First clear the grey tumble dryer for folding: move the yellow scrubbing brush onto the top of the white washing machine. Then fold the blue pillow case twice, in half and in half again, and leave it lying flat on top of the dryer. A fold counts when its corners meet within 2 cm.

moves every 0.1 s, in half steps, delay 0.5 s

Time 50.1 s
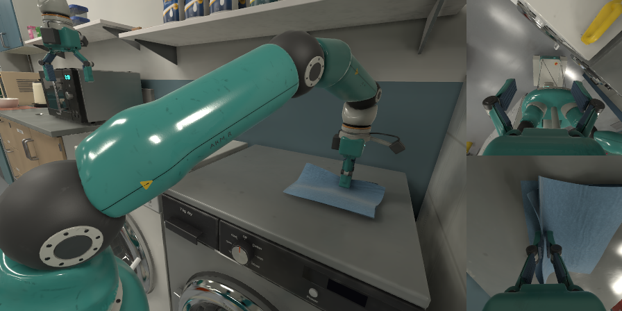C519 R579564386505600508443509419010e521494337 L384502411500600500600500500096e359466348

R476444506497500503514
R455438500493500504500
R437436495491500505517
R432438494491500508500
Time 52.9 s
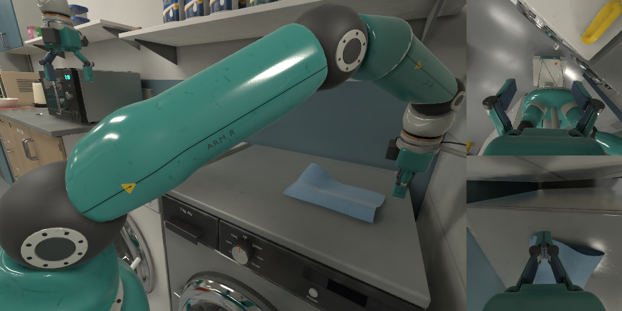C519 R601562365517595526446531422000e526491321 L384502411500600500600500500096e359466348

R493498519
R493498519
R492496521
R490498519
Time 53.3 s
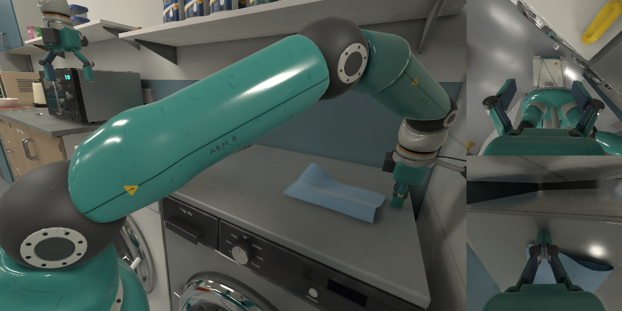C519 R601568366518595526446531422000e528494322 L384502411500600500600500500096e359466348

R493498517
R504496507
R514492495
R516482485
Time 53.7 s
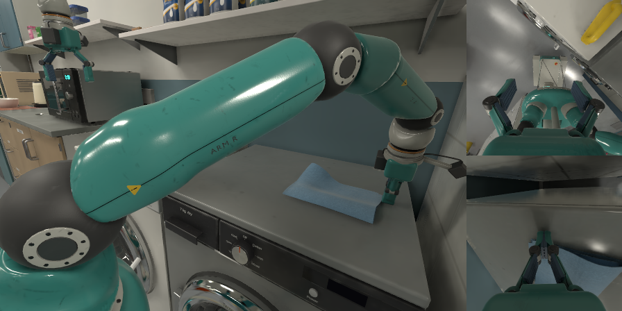C519 R600568371518595526446531422000e527495324 L384502411500600500600500500096e359466348

R512472484
R508466485
R505468488
R502478493
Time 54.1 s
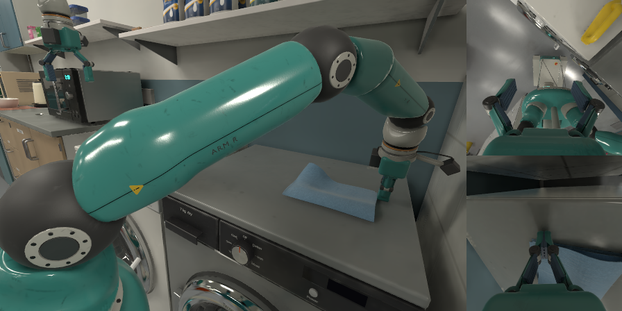C519 R599568374518595526446531422000e527495326 L384502412500600500600500500096e359466348

hold
hold
hold
R499500517501500499500
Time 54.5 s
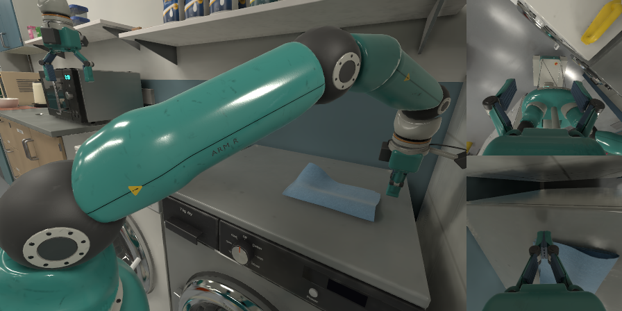C519 R602562371518595526446531422000e528496325 L384502412500600500600500500096e359466348

R499502538504500496500
R500506554507500496500
R498506561507500496500
R497508556506500495500
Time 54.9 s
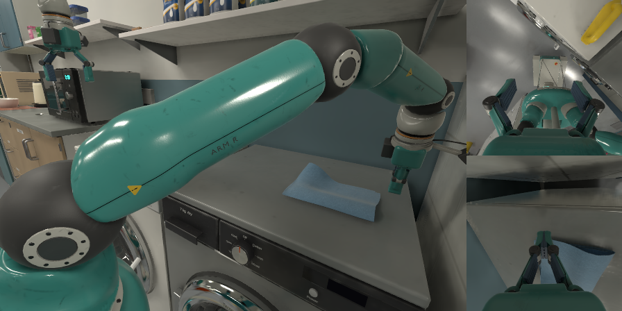C519 R602560370518595526446531422000e527495325 L384502412500600500600500500096e359466348

R496512547506500495500
R494518529
R491522516
R491518502
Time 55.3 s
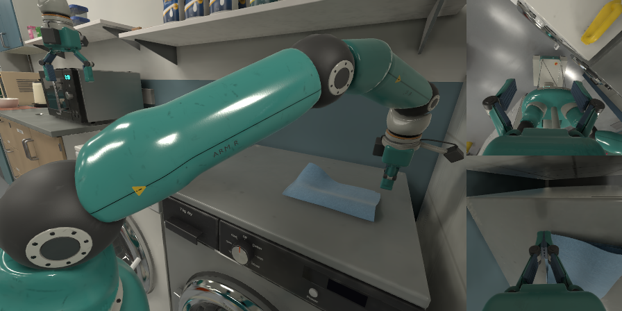C519 R602562379520594529447535423000e527497328 L384502412500600500600500500096e359466348

R493510493
R494502484
R494500478
R493498477
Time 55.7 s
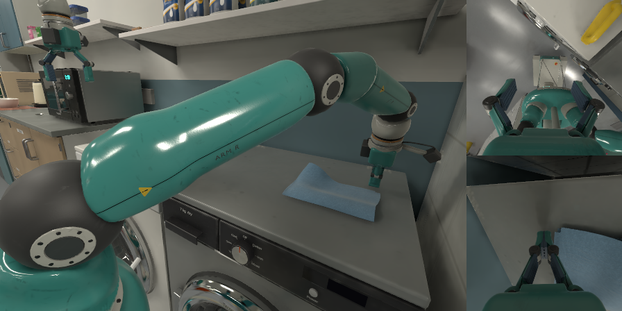C519 R601565388522592532448539424000e527501332 L384502412500600500600500500096e359466348

R493498480
R496496487
R502496496
R511490506
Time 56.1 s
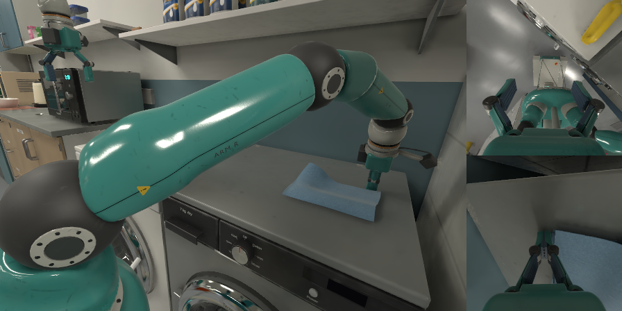C519 R599568386522592532448539424000e527499331 L384502412500600500600500500096e359466348

R516484512
R518474505
R516462494
R513460488
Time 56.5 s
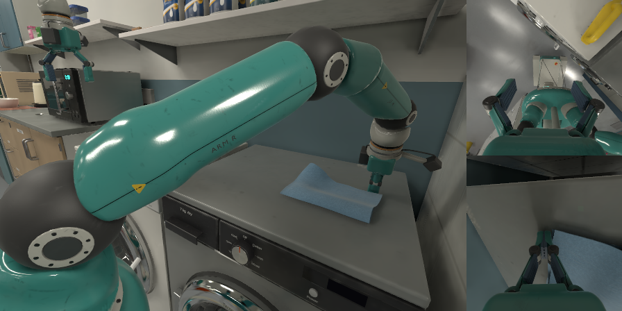C519 R598568383522592532448539424000e526495329 L384502412500600500600500500096e359466348

R510464491
R506478495
hold
hold
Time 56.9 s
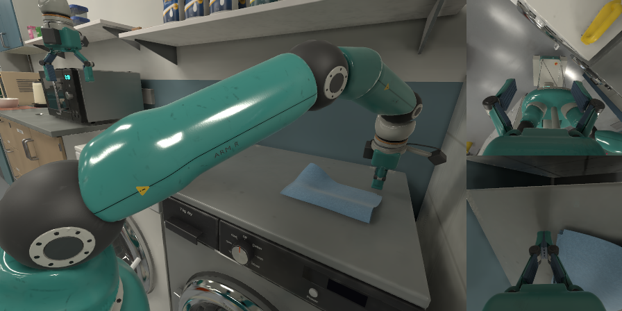C519 R602564384522592532448539424000e527499330 L384502412500600500600500500096e359466348

hold
R499500499497488497510
R495500497492476494523
R489500497486460491500
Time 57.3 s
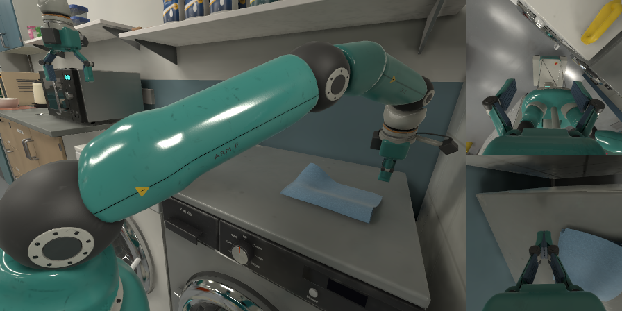C519 R603558383522592532448539424000e527499330 L384502412500600500600500500096e359466348

R486500496481446488534
R485502495477438483500
R482504495475434485526
R482502495475432485500
R485504495474432483528
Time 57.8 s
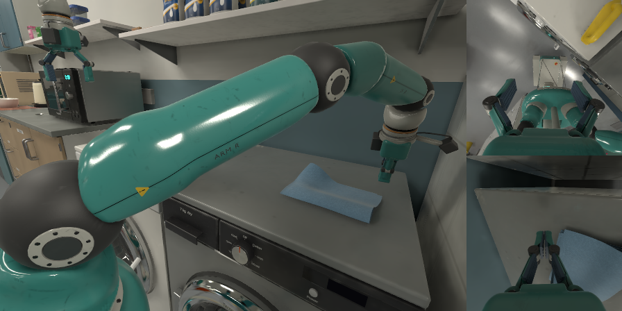C519 R603558383522592531455538419006e527499330 L384502412500600500600500500096e359466348

R485504495475434485500
R486504496480440486512
R489512497485458489500
R493520495490474492500
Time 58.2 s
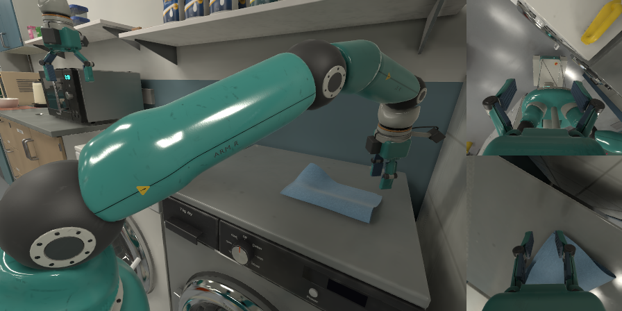C519 R599559382519595525500526403045e526498331 L384502412500600500600500500096e359466348

R497528497495488497500
R500528500
R500524500
R499518499500500500494
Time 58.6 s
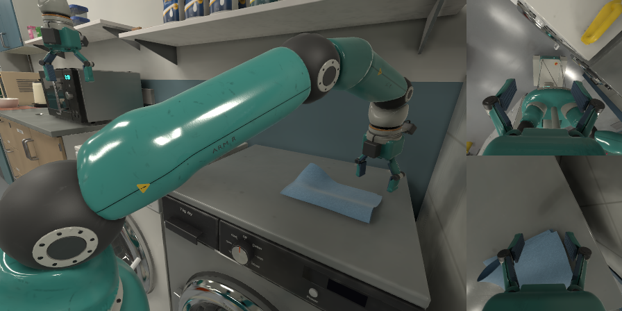C519 R596561381520596517548506412077e525496332 L384502412500600500600500500096e359466348

R497508500
R496500504500500500486
R494498505
R496498504500500500486
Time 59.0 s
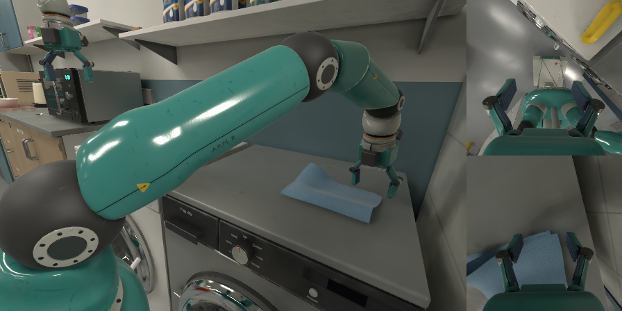C519 R595566381521597515558500419078e525496333 L384502412500600500600500500096e359466348

R496500504
R496500504499500501490
R494500505499500501490
R494500505
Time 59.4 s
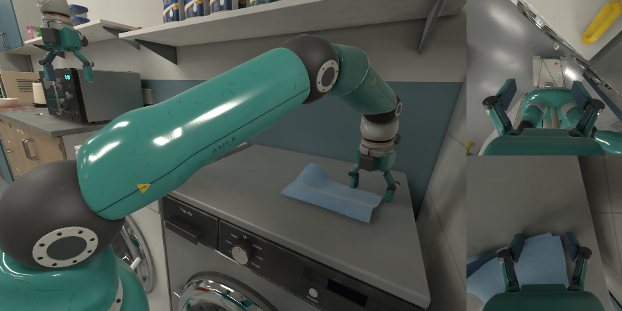C519 R595568381521597515558500419071e525496333 L384502411500600500600500500096e359465348

R496500504499500499497
R496500504
hold
R499500501500500500503
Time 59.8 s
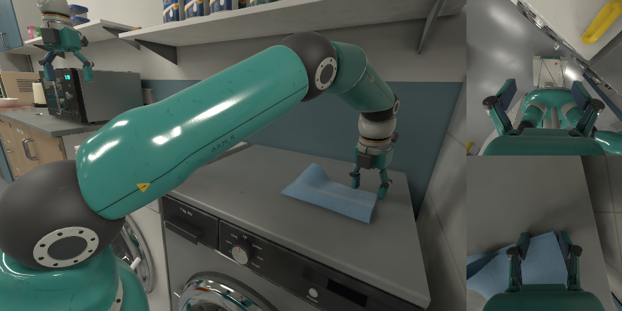C519 R594568383521597516558501419052e524496333 L384502411500600500600500500096e359466348

R500492500
R501482499500500500515
R505470493
R508464490500502500517
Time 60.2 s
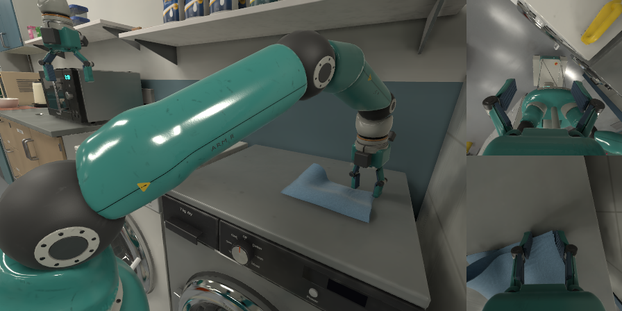C519 R593567383521596516558500419045e524495333 L384502411500600500600500500096e359466348

R509466489
R508474490
R505484493
hold
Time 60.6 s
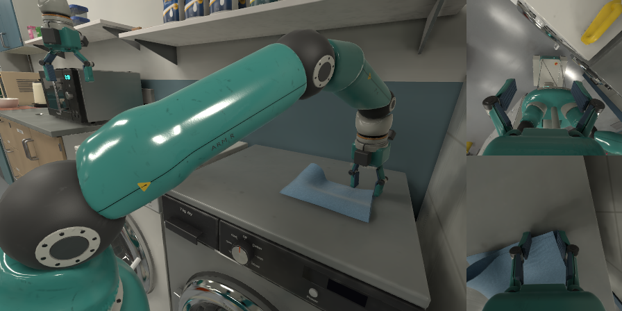C519 R593566384521596516558500419053e523495333 L384502412500600500600500500096e359466348

hold
hold
R487486501503512506503
R472472498505530512508
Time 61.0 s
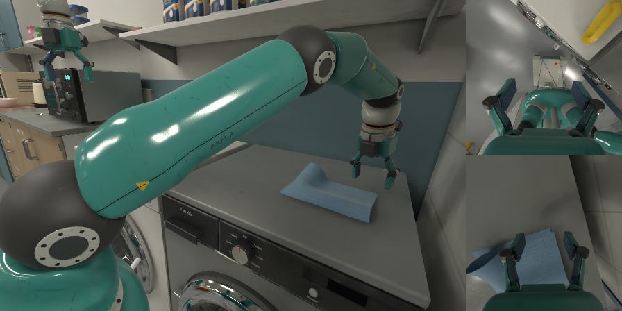C519 R594560382521597515558500418070e523494332 L384502412500600500600500500096e359466348

R453454499506550519500
R436448501509566525510
R420458510506578524500
R408478521499584523500
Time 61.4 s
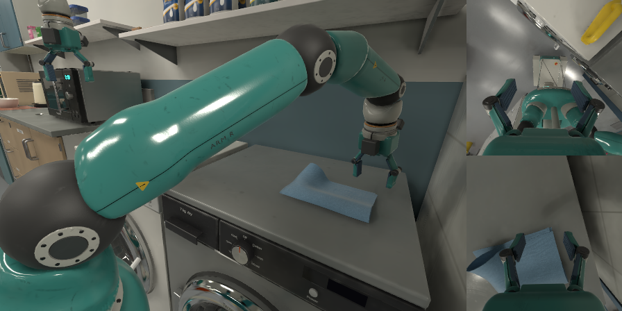C519 R595559381521597515558500418070e523494332 L384502412500600500600500500096e359466348

R403494530492586521500
R403506533489584521500
R419514530489570515500
R438522524492552510500
